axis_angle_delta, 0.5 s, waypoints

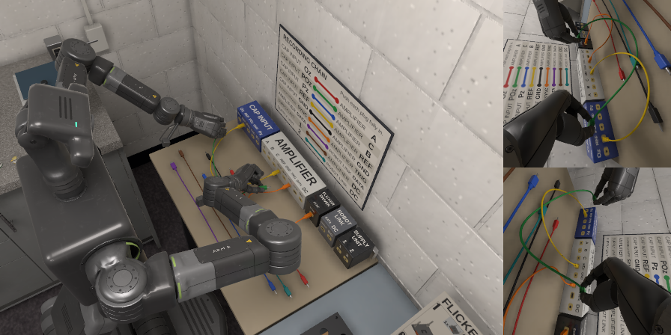R 473 44 117, 64 -31 -70, 50 87 7, 0, tips 13 37 124, 20 56 126, 6 45 62, -11 43 56, -22 42 51. L 473 316 116, 66 25 -70, -42 90 -7, 1, tips 13 -35 124, 16 -56 126, 6 -45 63, -10 -43 56, -22 -42 51. Base. Camera 80 -592 1209, 30 52 -80, 87 -49 0

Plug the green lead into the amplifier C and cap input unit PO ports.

right position: 5.4 7.6 -2.8; rotation: 0.01 0.02 1.00 17.6; gripper: 0.0; thumb: 0.6 1.8 -0.6; index: 0.0 -1.8 -0.8; middle: 0.0 0.0 0.1; ring: 0.0 0.0 0.0; little: 0.1 -0.1 0.1
left position: 5.5 1.4 -2.7; rotation: 0.00 0.01 -1.00 14.9; thumb: 0.3 -1.0 -0.3; index: 0.1 0.9 -0.3; middle: 0.0 0.0 0.1; ring: 0.0 0.0 0.1; little: 0.0 0.0 0.1
base: 0.0 0.0 0.0
